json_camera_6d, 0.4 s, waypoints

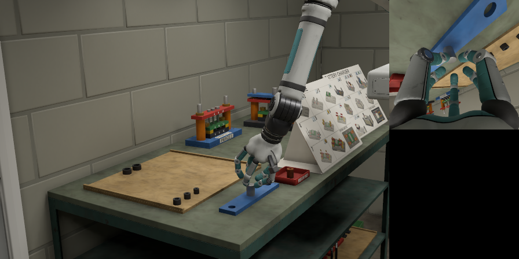R 163 140 1430, -30 78 54, -63 -59 50, 38, tips 0 -27 146, 26 -8 146, 16 22 147, -16 22 146, -25 -8 146. Base. Camera 544, -4 -97 -23
{"arm": {"position": [0.163, 0.140, 1.430], "rotation": [-0.716, 0.192, -0.671, -0.631, -0.591, 0.503], "gripper": 0.038, "thumb": [0.000, -0.027, 0.146], "index": [0.026, -0.008, 0.146], "middle": [0.016, 0.022, 0.147], "ring": [-0.016, 0.022, 0.146], "little": [-0.025, -0.008, 0.146]}, "base": [0.000, 0.000, 0.000]}

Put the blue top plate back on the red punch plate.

{"arm": {"position": [0.165, 0.166, 1.436], "rotation": [-0.715, 0.192, -0.672, -0.631, -0.591, 0.503], "gripper": 0.038, "thumb": [0.000, -0.028, 0.147], "index": [0.026, -0.008, 0.146], "middle": [0.015, 0.022, 0.147], "ring": [-0.016, 0.022, 0.147], "little": [-0.026, -0.008, 0.147]}, "base": [0.000, 0.000, 0.000]}
